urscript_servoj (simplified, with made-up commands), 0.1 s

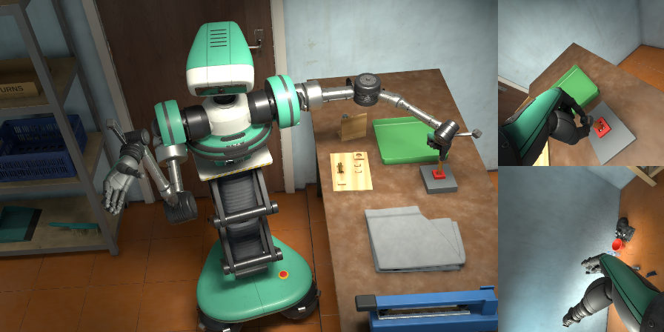R joints 63 2 16 126 -11 -96 101, 514 -365 565, 96 23 17, 28 -88 -39, 96, tips 15 -12 123, 21 106 124, 4 106 125, -13 107 122, -28 104 102. L joints 27 89 -26 65 63 -109 130, 263 732 138, 0 2 -100, 93 -37 -1, 8, tips 15 -29 124, 16 -61 126, 6 -44 74, -10 -40 66, -21 -39 59. Torso joints 271. Base. Camera 1652 -223 1574, -74 13 -67, 25 96 -10
right: servoj([1.1028, 0.0262, 0.2861, 2.2019, -0.1910, -1.6771, 1.7682])
right: rq_move(0)
right: set_thumb([0.015, -0.012, 0.123])
right: set_index([0.021, 0.106, 0.124])
right: set_middle([0.004, 0.106, 0.125])
right: set_ring([-0.013, 0.107, 0.122])
right: set_little([-0.028, 0.104, 0.102])
left: servoj([0.4637, 1.5455, -0.4566, 1.1292, 1.0910, -1.9108, 2.2665])
left: rq_move(233)
left: set_thumb([0.015, -0.029, 0.124])
left: set_index([0.016, -0.061, 0.126])
left: set_middle([0.006, -0.044, 0.074])
left: set_ring([-0.010, -0.040, 0.066])
left: set_little([-0.021, -0.039, 0.059])
set_torso([0.271])
set_base([0.000, 0.000, 0.0000])

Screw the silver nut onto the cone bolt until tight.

left: servoj([0.4516, 1.5590, -0.4632, 1.1412, 1.1066, -1.8947, 2.2616])
left: rq_move(255)
left: set_thumb([0.015, -0.032, 0.125])
left: set_index([0.016, -0.057, 0.126])
left: set_little([-0.022, -0.040, 0.059])
set_base([0.000, 0.000, -0.0003])
